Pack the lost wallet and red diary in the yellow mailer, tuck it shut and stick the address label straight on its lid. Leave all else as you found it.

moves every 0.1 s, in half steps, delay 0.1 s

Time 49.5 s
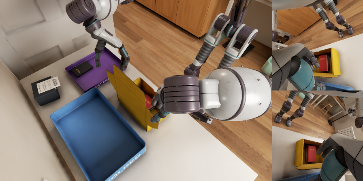C554 R467645394483591462598520504084t521506653i530610655m505610654e484620508 L514645332460591493474481405051t522477653i530407654m506407654e626618341

hold
hold
R500514493t500504500i500497500m500496500 L494514502
R500530486t500507500i500493500m500493500 L488532503
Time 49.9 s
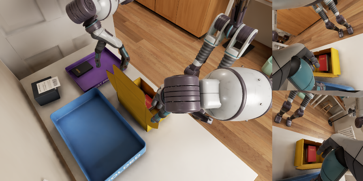C554 R467645394483591462598519504084t521506653i530610655m505610654e484621508 L514645332459591493474481405051t522477653i530407654m506407654e626619341

R501556476t500510500i500490500m500490500 L477556506e489516509
R500570471t500511500i500489500m500489500 L473570506
R504572478t500511500i500489500m500490500 L479570509
R508558487500502500500t500503500i500497500m500499500e509520499 L491556511501498502500
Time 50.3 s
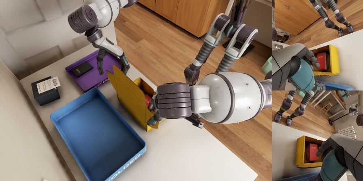C554 R467657389484591463598519504062t522517653i529599655m505599654e487626504 L509658334460591493474481405051t522477653i530407654m506407654e623623343

R508526494498512497500t500498500i500499500m500499500 L495526511504488502500
R508504497496524491500t500499500i500498500m500498500 L498504508509474503500
R508496497493534486500t500504500 L498494508515466504500
R508496497492540484500t500508499i500495499 L498498508519460504500
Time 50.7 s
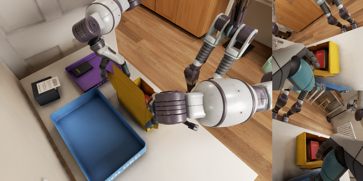C554 R468662387483591463599515492057t522518653i529595655m505595654e488629507 L508663335459591492486485402051t522477653i530407654m506407654e627628344

R508496502492542481500t500501500i500499500 L501496509519458504500
R509494506492542481500t499500500 L507494510519458504500
R512494507491542482500t500499500 L511494512519458507500e555524497
R514494507491542482500t500501500m500499500 L509494513519458507500
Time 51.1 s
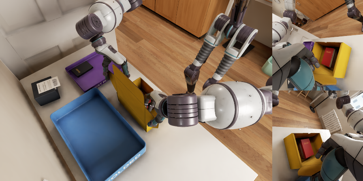C554 R471661387484592463592501461052t521522653i529593655m506594654e489636516 L509662338460591493517499401051t521478653i530407654m506406655e636634344

R515494504491542482500 L508494516519458507500t500499501m499501500
R516494502492542484500 L506494516519458507500
R517494501492542484500m500498500e508524548 L502496518519458507500t501499501
R521494498491542482500t502502501e509524547 L502494521519458504500m499501500
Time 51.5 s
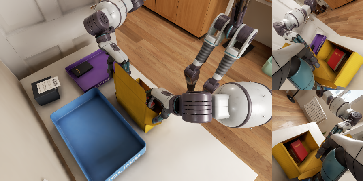C554 R474660388483592463576488436051t520522653i529593655m506593655e491642526 L510660341459591492546513412051t520478654i530407654m506407655e647639344

R521496496491542482500 L501496523519458504500t502499500
R523494492491542482500t503503500 L498494526519458507500
R529496486492542484500m499501500 L491496533519460507500t503498499
R533498478493538486500t504503500 L485496539516464506500t503497499
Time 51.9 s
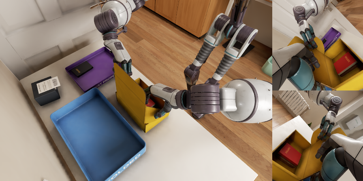C554 R478659387484591463550475417050t520522654i529593655m506591654e494647532 L510659345459591492570525433052t520479654i530407654m505408654e656643346

R533498473493526490500t504503500m499502500 L481498537509474503500t504496499m500498500
R527500472497514495500t504504500 L479500530506486501500
R517502482m500502500 L484502520t503495500
Rt503504499m500502500
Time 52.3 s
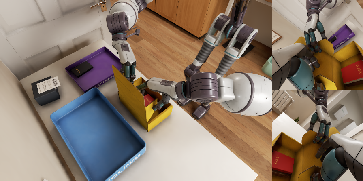C554 R484658382483591462534469411051t522522654i529593655m505593654e496651530 L507659352459591492579531447051t522478653i530407654m505407654e656646347

Rt502504499
Lt501497500
hold
R502498499t500503500 L500498500
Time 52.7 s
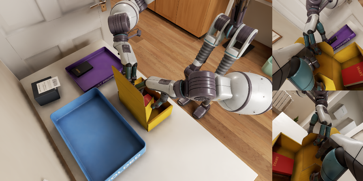C554 R485658381483591462534470411050t523523653i529593655m506594654e497651530 L506659353459591492579531447050t522477653i530407654m505407654e655646347

R504486502498500504500m500499500 L501486502500502500500
R508470504496500512500 L505468504499504498500t500498500
R516446509494500523500 L512438507498508494500
R524436511492500534500t499502499 L514414507498512489500
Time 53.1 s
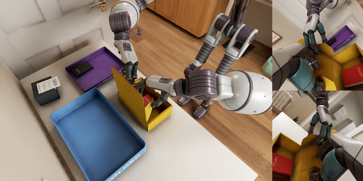C554 R485655381480590461535470411050t523524653i529593655m506594654e496650531 L506656353459591492578530446050t523476653i530407654m505406654e655645347

R528460506488500544500 L501398504497518485500e447432471
R526496499488500547500 L486396500497524481500t499500499
R523518494488500547500t499499500 L470396494494528477500t499501500
R522524493486498548500t499497501 L458402492493530476500t499502500
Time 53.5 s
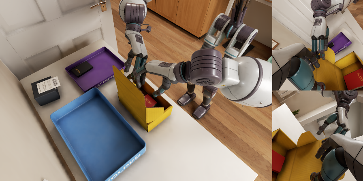C554 R490647382455577455543475413047t522526652i529593655m506593654e496650534 L507636354467594495573522435048t522475653i530407654m505406654e645632341

R523526492487498549500 L437418492493530476500
R523526494487500549500 L418438492494528477500
R524526493485500550500 L403470495494524480500
R521526491484500549500 L401500496494520484500
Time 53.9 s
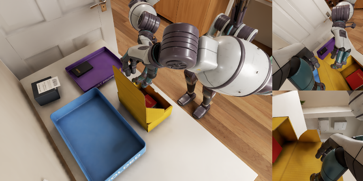C554 R493650380432553449551484416050t521523653i529593655m506593654e503659536 L496619353482598496560508420050t522477653i530407654m505406654e617614343

R510526486486500548500 L429536502495514489500
R496526483488500547500 L462560508
R491522482490498540500 L488568508e499526506
R486516483492500532500 L503554508498500501500
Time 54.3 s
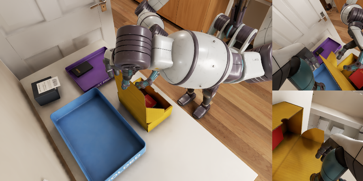C554 R494655378419521445555495417050t521522653i529593655m506593654e513670537 L481625354491599496551501414050t522477653i530407654m505406654e598608351

R489506488495500518500 L514528514
R496506498 L525512524
L534500530498498504500
L541498533496496505500
